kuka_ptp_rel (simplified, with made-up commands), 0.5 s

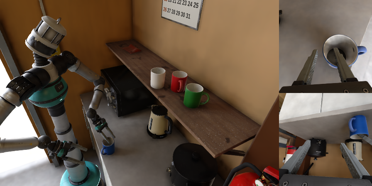R joints -38 56 -13 128 -5 -26 46, 306 -203 182, 74 29 -61, -36 93 0, 80. L joints 35 32 -94 103 -10 -62 -94, 366 30 86, 65 -16 -74, -25 -97 -1, 42. Torso joints 535. Camera 790 -709 1055, -23 79 -57, 96 29 0

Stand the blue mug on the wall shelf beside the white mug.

L: PTP_REL {A1 0.11, A2 -1.50, A3 0.16, A4 -3.76, A5 0.10, A6 2.26, A7 0.26}
